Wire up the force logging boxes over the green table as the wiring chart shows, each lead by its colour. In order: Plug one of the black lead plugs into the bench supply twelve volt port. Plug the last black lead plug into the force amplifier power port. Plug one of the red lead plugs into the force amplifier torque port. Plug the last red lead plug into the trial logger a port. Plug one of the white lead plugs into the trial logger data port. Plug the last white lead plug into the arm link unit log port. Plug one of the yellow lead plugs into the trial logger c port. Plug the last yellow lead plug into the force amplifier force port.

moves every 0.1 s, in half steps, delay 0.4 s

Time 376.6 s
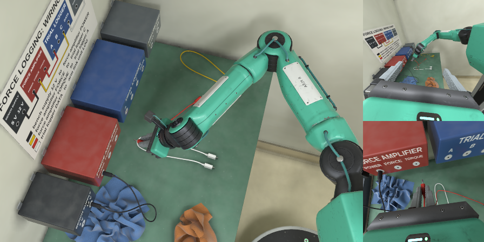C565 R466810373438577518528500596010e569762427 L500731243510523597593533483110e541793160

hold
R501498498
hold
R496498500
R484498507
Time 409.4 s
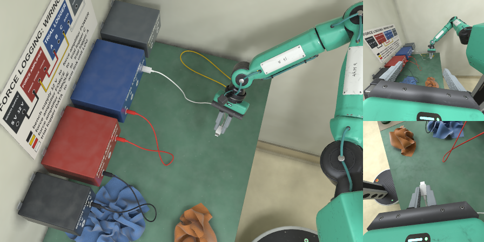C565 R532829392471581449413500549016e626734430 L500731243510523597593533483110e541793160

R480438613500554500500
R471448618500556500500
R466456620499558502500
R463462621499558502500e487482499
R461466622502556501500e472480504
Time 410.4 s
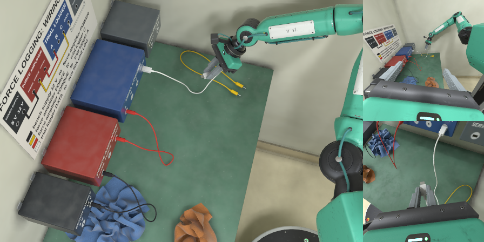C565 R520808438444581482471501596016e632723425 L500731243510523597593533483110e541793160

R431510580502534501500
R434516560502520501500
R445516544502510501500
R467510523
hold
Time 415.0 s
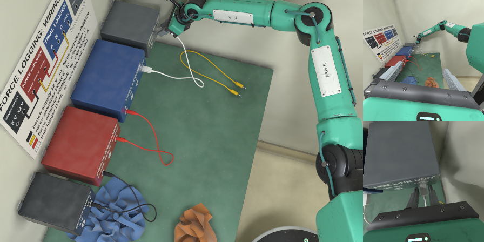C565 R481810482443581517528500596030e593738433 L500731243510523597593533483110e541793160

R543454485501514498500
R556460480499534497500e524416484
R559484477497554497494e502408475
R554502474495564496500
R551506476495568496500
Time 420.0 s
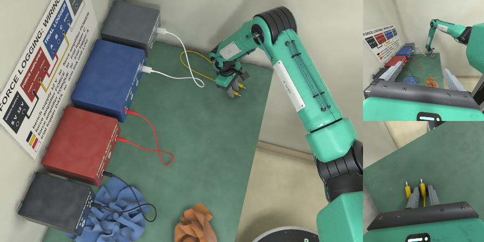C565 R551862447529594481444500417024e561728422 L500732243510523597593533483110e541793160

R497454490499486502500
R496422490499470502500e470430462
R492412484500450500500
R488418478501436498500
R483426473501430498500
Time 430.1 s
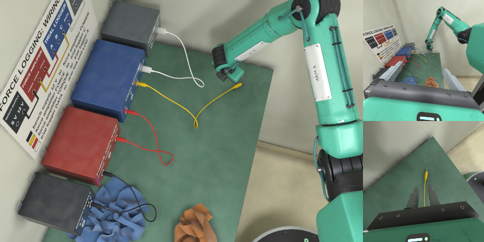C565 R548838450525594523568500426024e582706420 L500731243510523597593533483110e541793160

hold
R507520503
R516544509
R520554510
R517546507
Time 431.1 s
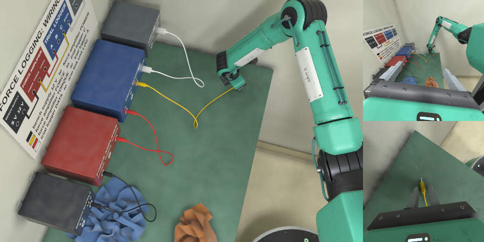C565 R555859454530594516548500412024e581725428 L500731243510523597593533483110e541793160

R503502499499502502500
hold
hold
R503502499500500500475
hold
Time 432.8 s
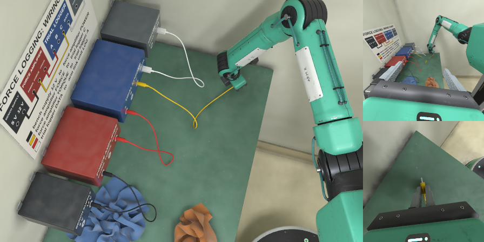C565 R555855453529594518551500414010e581720426 L500731243510523597593533483110e541793160

R492480482
hold
R502500501
R501498498500500500500
hold
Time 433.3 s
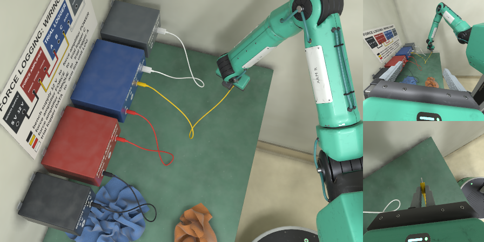C565 R548831440520594528581501442010e580697415 L500732242510523597593533483110e541793160

hold
hold
hold
hold
R479472461500476500500
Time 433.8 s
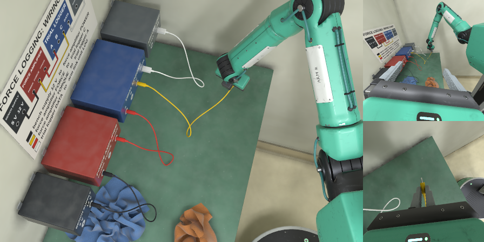C565 R548831440520594528581500442010e580697415 L500731243510523597593533483110e541793160

R456446423500454500500
R441434400502442501500
R440442398500442500500
R438452399500442500500e506486490
R435458400500440500500e507500503
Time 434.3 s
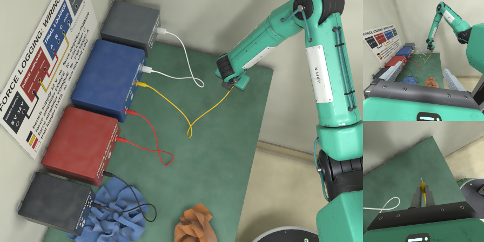C565 R547830437518594528585500447010e580695414 L500731243510523597593533483110e541793160

R429462399499438502500e492502499
R425464398499438502500e471498490
R423470397500438500500e466512499
R421474396500436500500e468532515
R417478401499434502500e458530509
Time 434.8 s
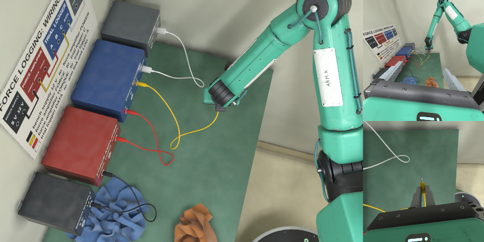C565 R530816411501594535600500497010e581687407 L500732243510523597593533483110e541793160

R413480406499434502500e442516489
R408484408499434502500e431508474
R402490408498434499500e429516473
R397496414498434499500e432540492
R397500425497438501500e433542490
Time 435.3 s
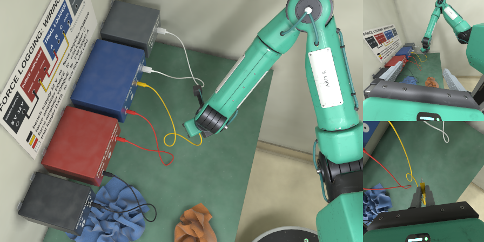C565 R509808385482594530585500553010e572691407 L500732243510523597593533483110e541793160

R404506445497454503500e432530476
R411510459499470502500e434536477
R420512469499484502500e441548486
R430514480e447540482
R458510491
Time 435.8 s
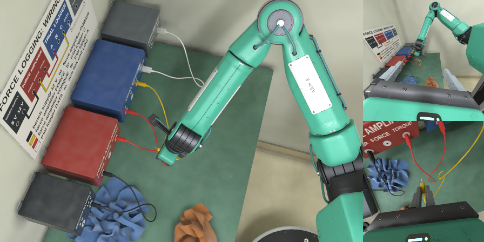C565 R483807363470594515542499591010e555696402 L500732242510523597593533483110e541793160

R484502496
hold
hold
hold
R502500501
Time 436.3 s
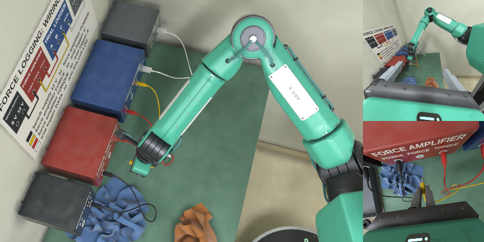C565 R463810356467594510528500596010e542704397 L500732243510523597593533483110e541793160

R501502503
R503502503
hold
hold
hold
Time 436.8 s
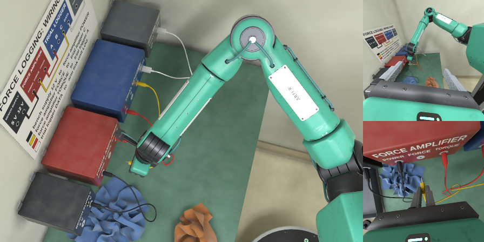C565 R463810356467594509528500596010e542704397 L500731243510523597593533483110e541793160

R482498508
R461498516
R451498519
R454498518
R464496513
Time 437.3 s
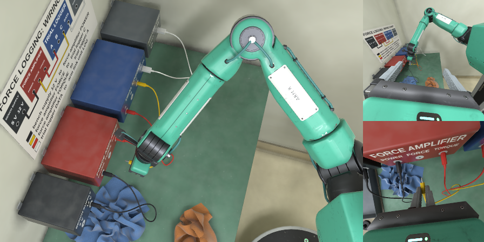C565 R463811356467594509528500596010e542704398 L500731243510523597593533483110e541793160

R477496508
R486496503
R488496502
hold
R495498502
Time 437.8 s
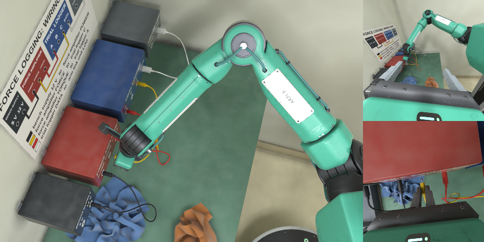C565 R451811361467594509528500596010e538707396 L500732243510523597593533483110e541793160

hold
hold
hold
hold
R490498504
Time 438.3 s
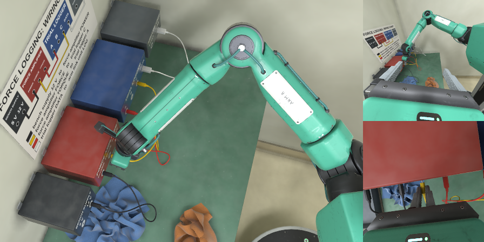C565 R449810361467594509528500596010e536708395 L500731243510523597593533483110e541793160

R480498507
R480498507
hold
hold
hold
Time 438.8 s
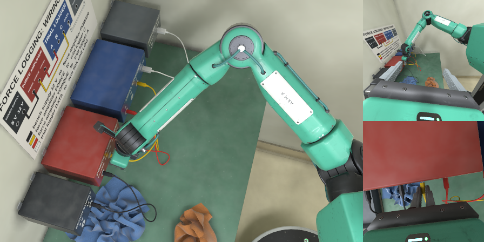C565 R448810362468594509528500596010e536709395 L500731243510523597593533483110e541793160

R497498501
R504498500
R507498499
hold
hold
hold
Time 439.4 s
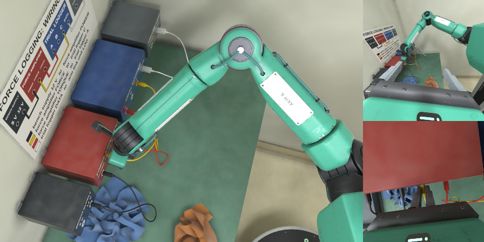C565 R448810362468594509528500596010e535709394 L500731242510523597593533483110e541793160

hold
R505498498500500500515
hold
hold
hold
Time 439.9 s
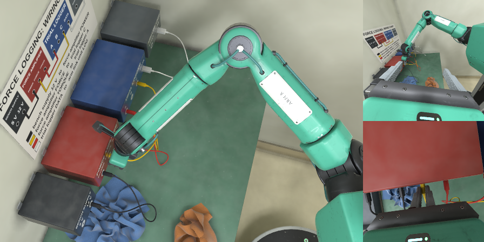C565 R448810362467594509528500596010e536708395 L500732243510523597593533483110e541793160

R510482497
R522452494
R544434488502500505540
R563436483504500510540e549462518
R576444477505502515540e554462520
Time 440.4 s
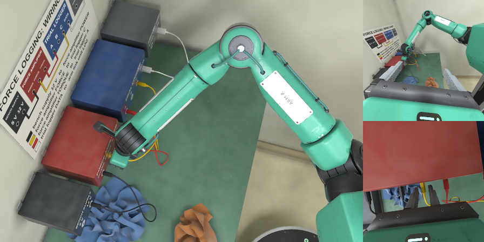C565 R448810362467594509528500596025e536708395 L500731243510523597593533483110e541793160

R581448477505502515540
R582450475504500517536
R582452475506500518500
R583452476506500518500
R583450476507500516500
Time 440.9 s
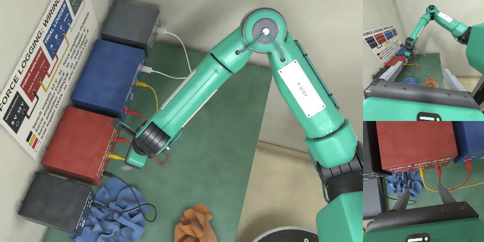C565 R462796358459591512528500596085e548700399 L500731243510523597593533483110e541793160

R566462482504500512500
R534480490
hold
hold
hold
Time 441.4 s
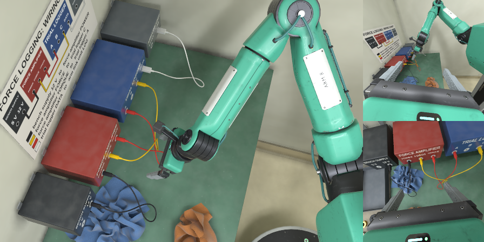C565 R483783352446582516528500596110e564692404 L500731243510523597593533483110e541793160

hold
hold
R505496498
R505496498
R503496497
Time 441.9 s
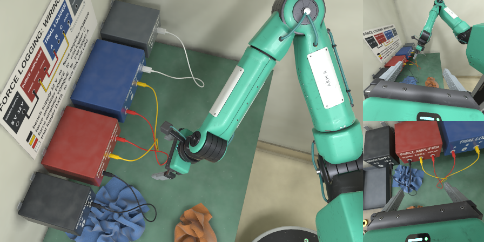C565 R485782351445582516528500596110e567691405 L500732243510523597593533483110e541793160

hold
hold
hold
hold
hold
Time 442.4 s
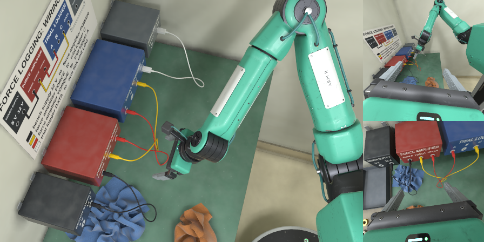C565 R485782351445582516528500596110e567691405 L500732243510523597593533483110e541793160

hold
hold
hold
hold
hold
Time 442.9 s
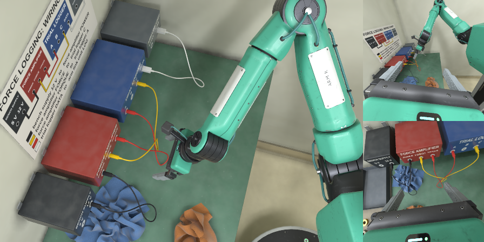C565 R485782351445582516528500596110e567691405 L500731243510523597593533483110e541793160

done
